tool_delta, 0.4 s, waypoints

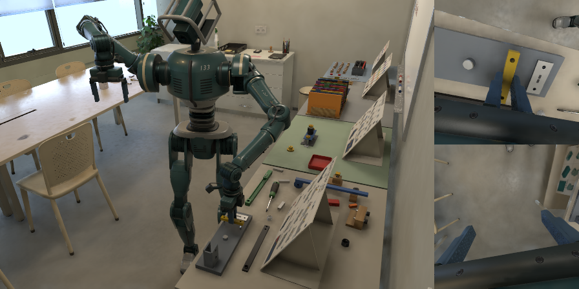R -422 440 1252, 0 100 0, 98 0 -18, 110. L 29 861 1034, 1 100 0, 42 0 91, 15. Base. Camera 925, -2 46 89, 100 3 0

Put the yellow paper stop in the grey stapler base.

R500500500 L499500510500502499494 B500500500
